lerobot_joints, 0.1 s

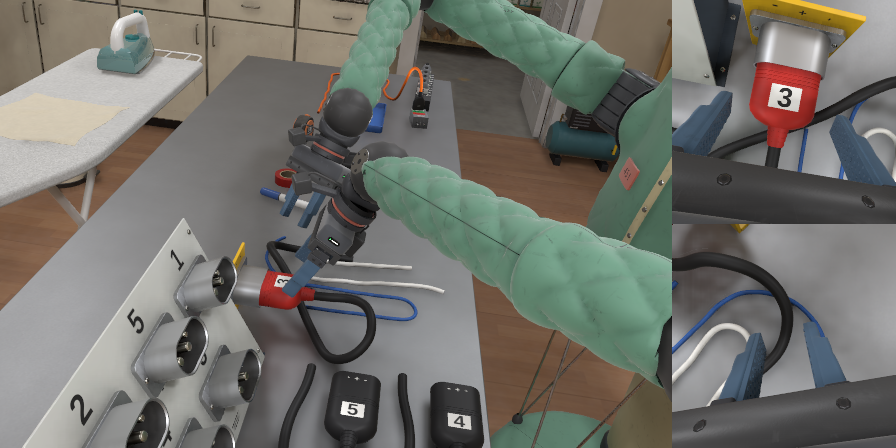R joints 113 35 -117 115 -102 47 36, 763 -19 84, 39 32 -87, 74 -67 9, 35. L joints 109 51 -109 122 -112 67 67, 754 184 105, 51 -6 -86, -16 -99 -3, 89. Torso joints 539. Camera 768 971 652, -7 -86 -50, -100 3 9
{"right_j1.pos": 112.7, "right_j2.pos": 35.5, "right_j3.pos": -117.1, "right_j4.pos": 115.2, "right_j5.pos": -101.6, "right_j6.pos": 47.1, "right_j7.pos": 36.3, "right_grip.pos": 32, "left_j1.pos": 108.6, "left_j2.pos": 50.9, "left_j3.pos": -109.4, "left_j4.pos": 122.1, "left_j5.pos": -112.5, "left_j6.pos": 67.3, "left_j7.pos": 67.3, "left_grip.pos": 81, "t1.pos": 539.2}

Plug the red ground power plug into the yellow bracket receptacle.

{"right_j1.pos": 116.8, "right_j2.pos": 37.6, "right_j3.pos": -115.7, "right_j4.pos": 117.1, "right_j5.pos": -96.2, "right_j6.pos": 49.6, "right_j7.pos": 33.5, "right_grip.pos": 32, "left_j1.pos": 112.4, "left_j2.pos": 52.0, "left_j3.pos": -107.5, "left_j4.pos": 123.7, "left_j5.pos": -107.6, "left_j6.pos": 70.1, "left_j7.pos": 65.9, "left_grip.pos": 82, "t1.pos": 538.7}
